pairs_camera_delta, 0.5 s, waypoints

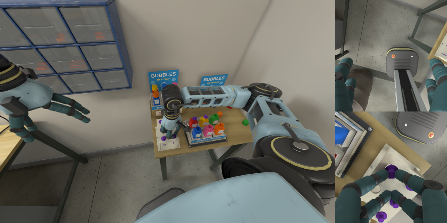R 17 99 533, 1 66 76, -68 56 -48, 8, tips 19 -11 131, 19 13 131, -19 5 130, -19 -6 130. L -306 33 315, 0 65 76, 89 -34 30, 112, tips 19 66 131, 19 -66 131, -19 -66 131, -19 66 131. Base. Camera 576, 0 -65 -76

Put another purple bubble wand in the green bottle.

R: position x=+11 y=-58 z=-58 rotation rx=+0.1 ry=+0.0 rz=+0.0 grip=-8 thumb thumb_x=+0 thumb_y=+8 thumb_z=-3 index index_x=+0 index_y=-13 index_z=-6 middle middle_x=+0 middle_y=-11 middle_z=-5 ring ring_x=+0 ring_y=+11 ring_z=-5 | L: position x=+0 y=+0 z=+0 rotation rx=+0.1 ry=+0.0 rz=+0.0 | base forward=+0 left=+0 turn_left=+0.0
